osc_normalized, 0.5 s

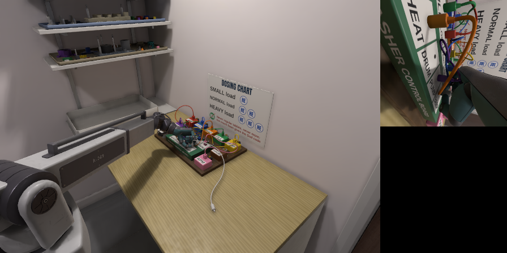R 723 131 57, -9 -75 -66, 99 -14 2, 0, tips 13 39 103, 19 60 103, 7 33 76, -8 29 67, -17 31 59. Base. Camera 99 -517 693, 60 63 -49, 72 -70 -3

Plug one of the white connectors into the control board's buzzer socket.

[0.041, -0.027, 0.053, 0.007, -0.016, -0.010, 0.83, 0.007, -0.052, 0.011, -0.011, 0.062, 0.023, 0.002, -0.001, 0.001, 0.001, 0.018, 0.057, -0.004, 0.004, 0.018, 0.000, 0.000, 0.000]
